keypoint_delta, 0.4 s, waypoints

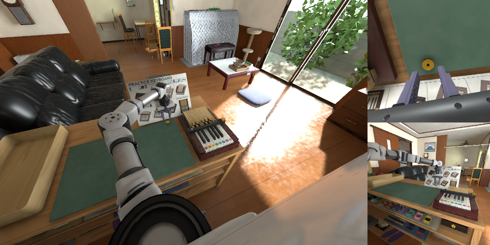R -119 591 620, 0 100 0, -89 0 -45, 36. Base. Camera 661, 0 72 69, 100 0 0

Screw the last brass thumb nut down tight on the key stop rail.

R501545500500501501501501499 B500500500
